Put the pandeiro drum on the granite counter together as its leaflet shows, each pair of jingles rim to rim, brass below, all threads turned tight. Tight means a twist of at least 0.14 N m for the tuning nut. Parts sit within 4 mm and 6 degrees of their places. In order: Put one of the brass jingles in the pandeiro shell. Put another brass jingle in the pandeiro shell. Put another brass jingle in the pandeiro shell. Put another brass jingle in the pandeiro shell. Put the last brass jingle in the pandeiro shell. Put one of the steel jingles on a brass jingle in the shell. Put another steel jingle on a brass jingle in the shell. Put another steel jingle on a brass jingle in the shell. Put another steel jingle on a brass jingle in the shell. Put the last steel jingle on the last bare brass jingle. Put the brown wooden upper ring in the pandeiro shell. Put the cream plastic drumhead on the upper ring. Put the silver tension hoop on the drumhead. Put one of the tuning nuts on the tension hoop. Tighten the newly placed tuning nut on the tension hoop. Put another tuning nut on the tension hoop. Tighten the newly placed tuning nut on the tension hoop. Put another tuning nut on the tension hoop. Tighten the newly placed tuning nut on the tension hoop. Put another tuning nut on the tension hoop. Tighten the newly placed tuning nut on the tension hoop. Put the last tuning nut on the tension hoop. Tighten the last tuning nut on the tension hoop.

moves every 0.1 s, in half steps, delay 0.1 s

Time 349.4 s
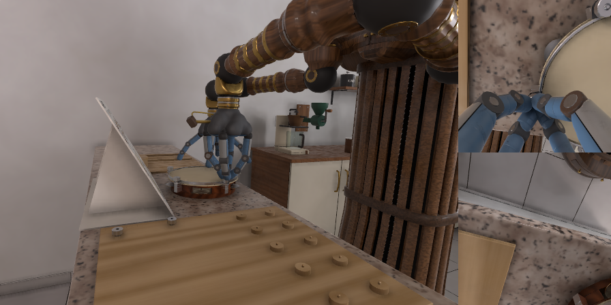C509 R485552517500600496493496400196t500363659i638500662m500639661r362500662e516470618 L498544436499600499402500520000t500508678i511493677m494488678r488501678e555458350

Rm501494504
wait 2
L504512500t500485490i477504485m504524484r524499484
L504502500t500493494i486504491m504515490r515499490
L504500502t500507499i502504498m504499497r500499497
L504498502t500515501i512504501m504489501r490499501
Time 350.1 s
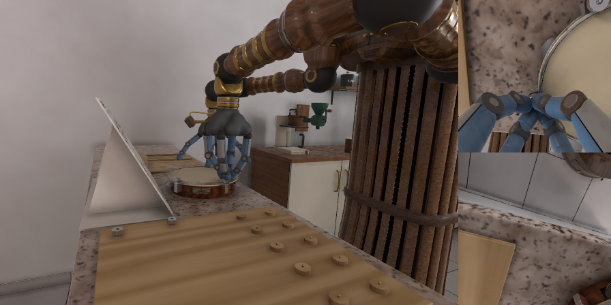C509 R485552517500600496493496400196t500363659i638500662m501638661r362500662e516470618 L498544436500600500403500526001t500508678i510493677m494488678r487501678e555458349

Lt500514502i514504502m504488502r489499502
Rm499494504 Li513505502m503490502
Li506504502
Li501502500
Li499500500
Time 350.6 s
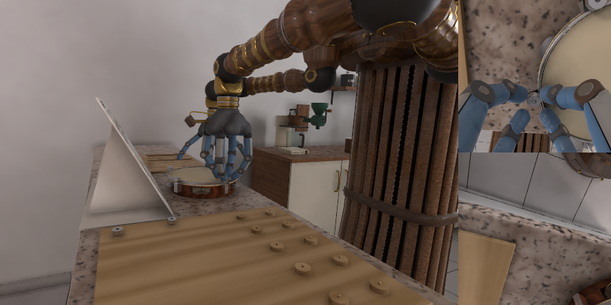C509 R485552517500600496493496400196t500363659i638500662m500638662r362500662e516470618 L499543436500600500404500526027t500523679i525500678m499477678r477501679e555458350

Li499500500
Rm500495504
L503502499
hold
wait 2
L503486499
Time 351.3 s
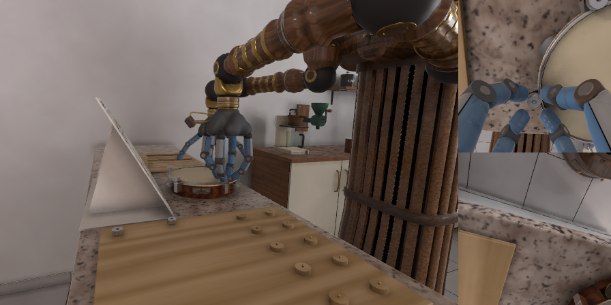C509 R485552517500600496494496400196t500363659i638500662m500639661r362500662e516470618 L499544436500600500404500526028t500523679i524500679m499476678r476501679e555458350

L501476494502498501500
L494472478502494501500
L486476457500490500500e519484482
L477484433500488500500e522488479
Rm499494504 L470492417500488500500e531498470
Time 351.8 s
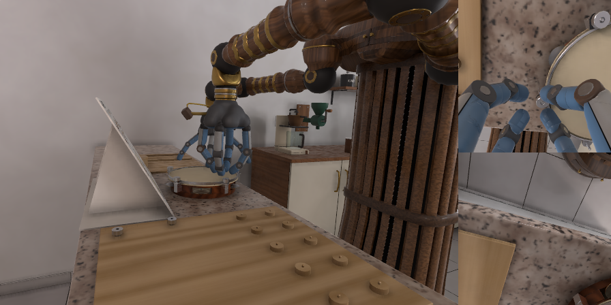C509 R485552517500600496494496400196t500363659i638500662m500639661r362500662e516470618 L496538429500600500402500521028t500523679i524500679m499476678r476501679e558455347

L469498410500488500500e531506470
Rm499493504 L467500409500490500500e526504476
L467500411499490502500
Rm500494504 L469502410499488502500
L469508410500488500500
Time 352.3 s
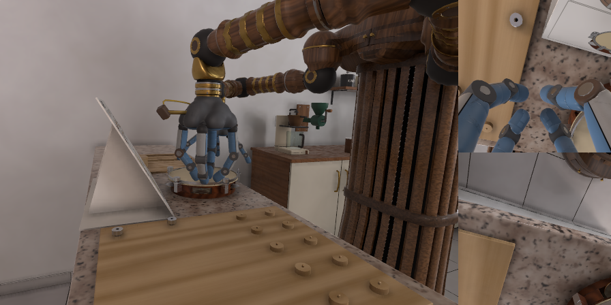C509 R485552517500600496494496400196t500363659i638500662m500637662r362500662e516470618 L486538404500600500401500510028t500523679i524500679m499476678r476501679e566455339

L468512412498488499500e514508489
L473514423497490501500e507504494
L478512431499490502500e507506494
Rm500495504 L482510446499490502500e501512498
L485506463499492502500
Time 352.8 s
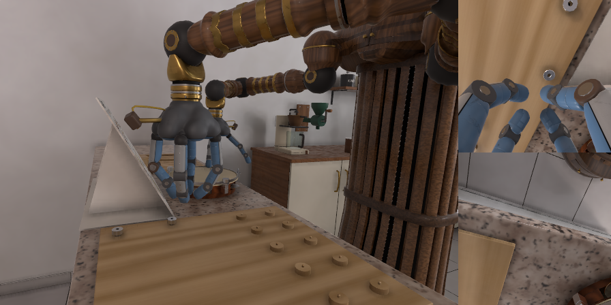C509 R485552517500600496494496400196t500363659i638500662m500638662r362500662e516470619 L478541383500600501400500500028t500523679i524500679m499476678r476501679e571458335

Rm500495504 L489508486501496503500
Rm500495504 L491508507504498506500
L491508516504498506500
Rm500494504 L489506515505500504500
L489508515507500505500
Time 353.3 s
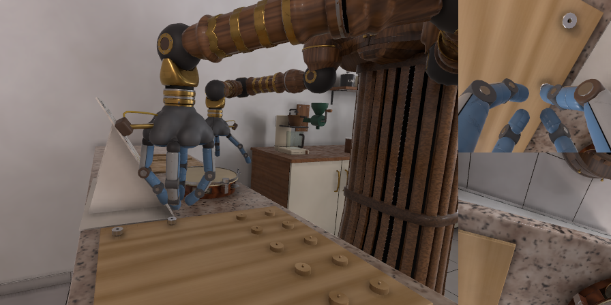C509 R485552517500600496494496400196t500363659i638500662m500639661r362500662e516470619 L475543382497600503400498496028t500523679i524500679m499476678r476501679e571461335

L492508514506500507500
L497504507
hold
hold
hold
L498516499
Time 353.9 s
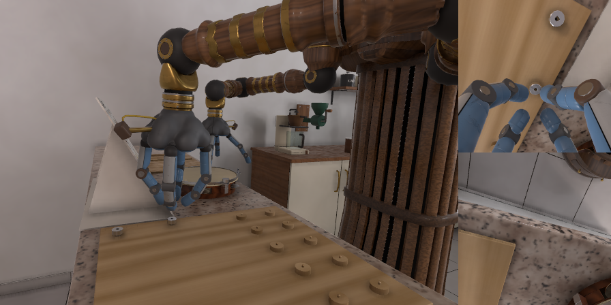C509 R485552517500600496494496400196t500363659i638500662m500638661r362500662e516470619 L472545385494600506400494496028t500523679i524500679m499476678r476501679e571464335

L496532500e487516510
L497538503e490518509
L499534502e490520509
L502528501
L503520499
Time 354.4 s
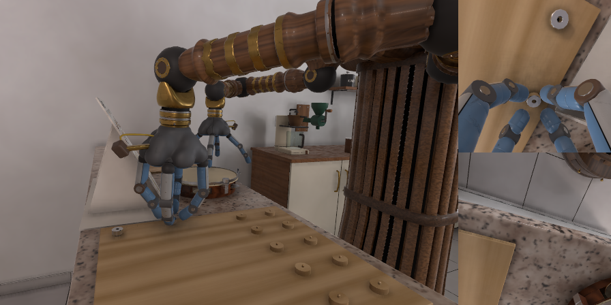C509 R485552517500600496494496400196t500363659i638500662m500638661r362500662e516470618 L471553385495600506400495496028t500523679i524500679m499476678r476501679e569467336

hold
L501500498
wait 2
Lt500497500i498500500m501502500r504499499
Lt500495500i496500500m501504500r506499499
hold
